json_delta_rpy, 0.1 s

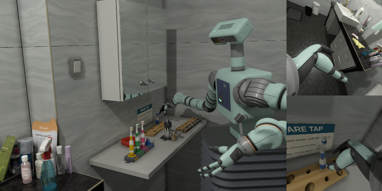R 320 -764 856, 56 15 -81, 26 -97 0, 21, tips 13 16 104, 13 63 105, 6 36 62. L 294 456 1034, 64 -68 -37, -52 -73 45, 81, tips 13 10 103, 18 -89 104, 3 -89 105. Base. Camera 510 1225 1401, -3 -98 -19, -100 3 -3

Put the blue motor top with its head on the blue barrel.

{"right": {"position": {"x": 4.8, "y": 1.6, "z": -6.0}}}
